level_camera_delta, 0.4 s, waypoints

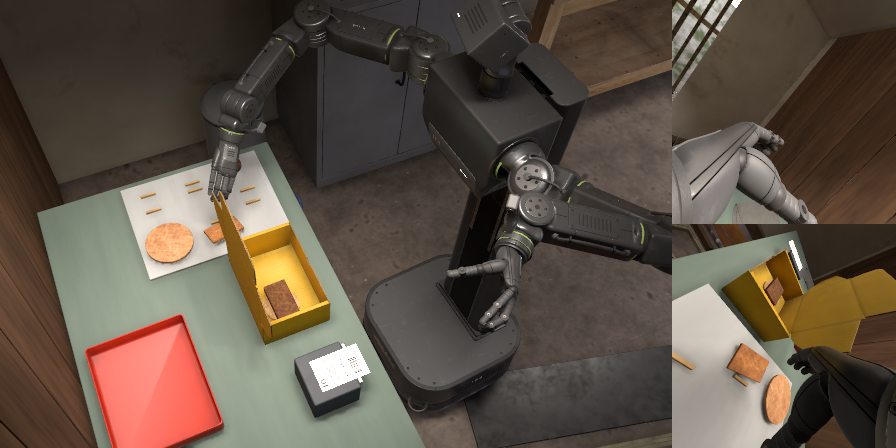R -252 1413 1127, -46 89 -1, 15 6 -99, 81, tips 13 -22 97, 18 97 100, 4 99 100, -10 98 97, -24 96 80. L 238 998 568, -90 11 -41, -41 5 91, 81, tips 13 10 103, 18 -89 104, 3 -90 105, -11 -90 102, -24 -88 86. Base. Camera 1547, 2 82 58, 100 -3 0

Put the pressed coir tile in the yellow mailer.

R485495493497535481500t500503502i500500500m500499500r500500500l500500500 L500500500
